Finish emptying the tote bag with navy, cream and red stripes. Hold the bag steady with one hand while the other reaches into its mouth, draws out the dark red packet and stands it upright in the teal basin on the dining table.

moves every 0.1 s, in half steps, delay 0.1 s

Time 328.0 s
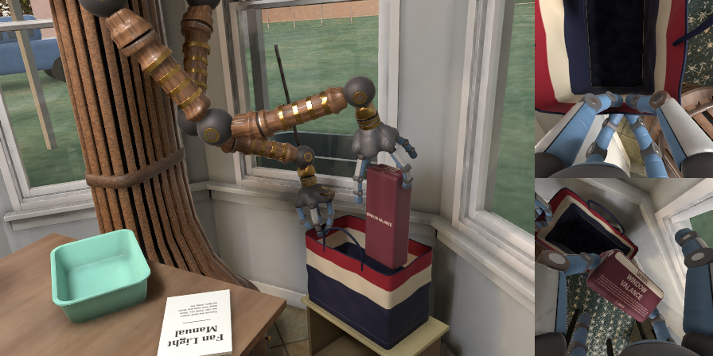C521 R577622551531593518551500414117t500436679i615500677m500572679r385500677e453578557 L533696613515597479484482403012t500518679i516500680m499486679r486499679e431580598

R497468498e512464510 Le521490527
R497466498e512460510 Le522486528
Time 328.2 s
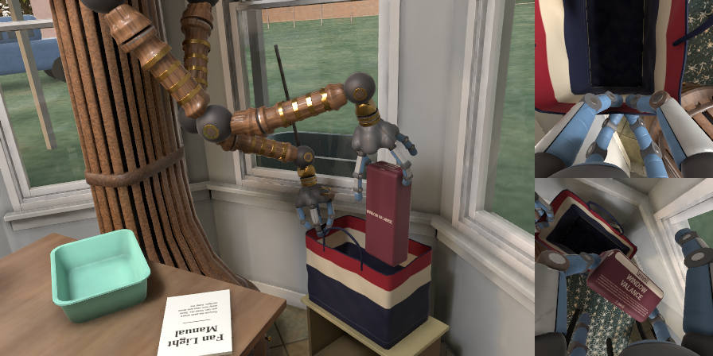C521 R577619551531593518551500414117t500436679i615500677m500572679r385500677e453575557 L533696613515597479484482403012t500518679i516500679m499486679r486499679e432578599

R497462498e512456510 L498502499e526484530
R497460498e512454510 Le526482533
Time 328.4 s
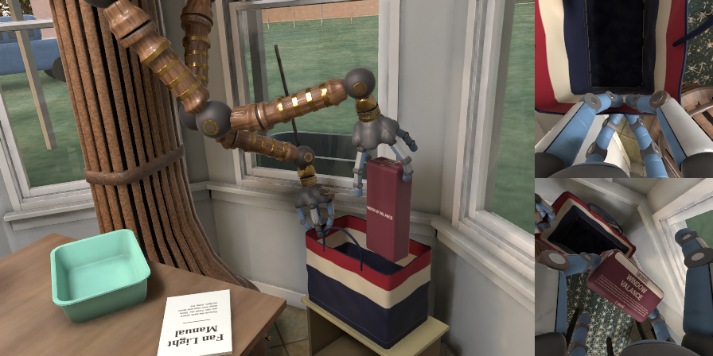C521 R577616551531593518551500414117t500436679i615500677m500572679r385500677e453572557 L533696612515597479484482403012t500518679i516501679m499486679r486499679e433575600

R497458498e512452510 Le525480535
R496456500e512450510 Le527480536
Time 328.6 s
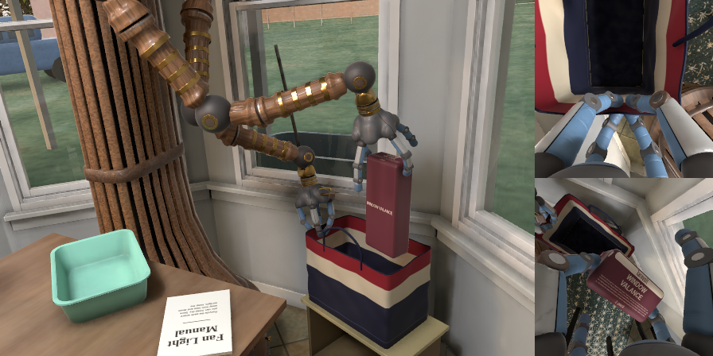C521 R577612551531593518551500414117t500436679i615500677m500572679r385500677e453568557 L533696612515597479484482403011t500518679i516501679m499486679r487499679e435572602

R496454500e512450510 Le529480537
R497452498t500522495m503466493e512450510 Li492498496m502505498e529480537
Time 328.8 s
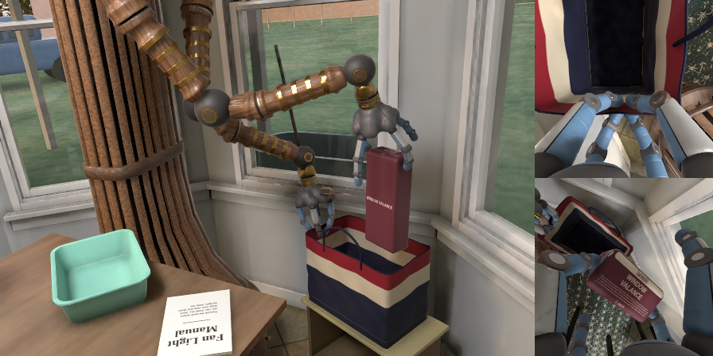C521 R577607551531593518551500414117t500436679i615500677m500572679r385500677e453563557 L533696613515597479484482403011t500518679i516501679m499486679r487499679e436569604

R497452498e515450510 Lt499497498r505501497e529480540
R497452498e514450511 Lt499497498m502504498e531480541
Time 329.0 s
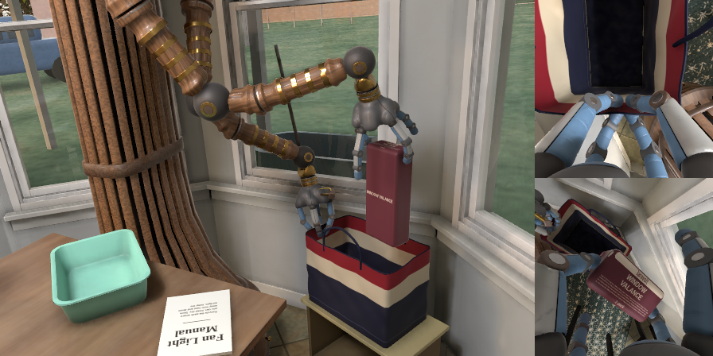C521 R577602551531593518551500414117t500436679i615500677m500572679r385500677e453559557 L533696612515597479484482403011t500518679i516501679m499486679r487499679e438566606

R497452498e514450511 Lt499497499e531478541
R496454500e514450511 Lt499497499e532478544
